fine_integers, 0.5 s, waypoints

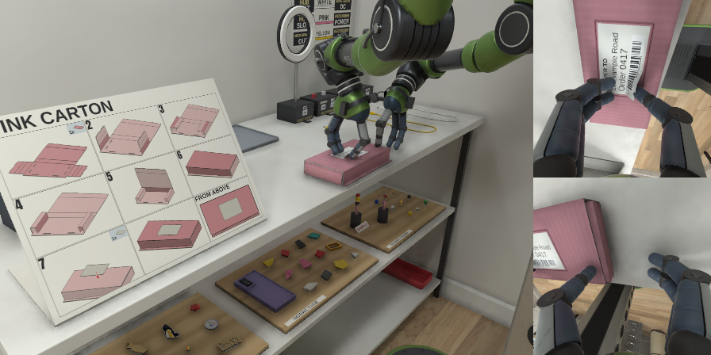R 368 -236 37, 2 29 -96, -4 -96 -29, 72, tips 0 -45 145, 12 44 147, -12 44 147. L 393 -56 57, 10 -2 -99, -99 5 -11, 24, tips 0 24 145, 12 -18 146, -12 -18 146. Base. Camera -123 840 429, 60 -69 -40, -76 -65 0
36809,-23617,3654,-28480,638,-131,7186,0,-4509,14546,1152,4407,14673,-1151,4366,14678,39343,-5646,5721,-21209,22295,-1349,2445,0,2381,14509,1152,-1758,14644,-1151,-1788,14641,0,0,0

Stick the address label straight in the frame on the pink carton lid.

36816,-23699,2994,-28786,764,-103,5708,0,-3535,14560,1152,4399,14680,-1152,4358,14685,37155,-5522,5682,-21212,22318,-1318,2237,0,2083,14539,1151,-1757,14613,-1151,-1720,14650,-1,1,-1
